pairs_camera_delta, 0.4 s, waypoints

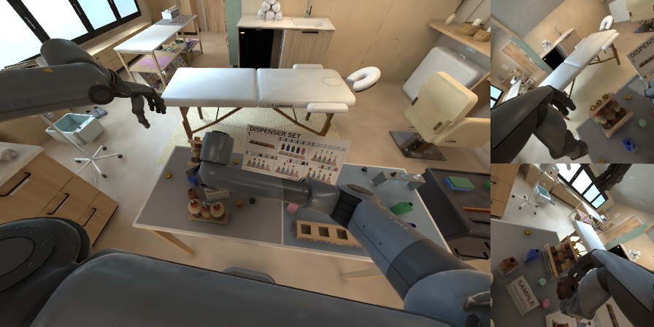R -104 -1 608, 14 53 84, -49 -70 53, 46, tips 16 17 123, 26 78 125, 6 80 125, -15 73 121. L -305 -157 544, 0 61 79, -25 76 -59, 63, tips 17 -7 124, 27 -86 125, 6 -87 125, -16 -86 121. Base. Camera 1579, 0 -61 -79

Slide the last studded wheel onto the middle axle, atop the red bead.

R: position x=-32 y=+91 z=-49 rotation rx=-0.3 ry=+4.1 rz=+5.0 grip=-14 thumb thumb_x=+1 thumb_y=+13 thumb_z=-2 index index_x=-1 index_y=-8 index_z=-1 middle middle_x=+0 middle_y=-5 middle_z=-1 ring ring_x=+0 ring_y=+0 ring_z=+0 | L: position x=+0 y=+0 z=+0 grip=+1 thumb thumb_x=+0 thumb_y=+0 thumb_z=+0 index index_x=+0 index_y=+0 index_z=+0 middle middle_x=+0 middle_y=+0 middle_z=+0 ring ring_x=+0 ring_y=+0 ring_z=+0 | base forward=+0 left=+0 turn_left=+0.0
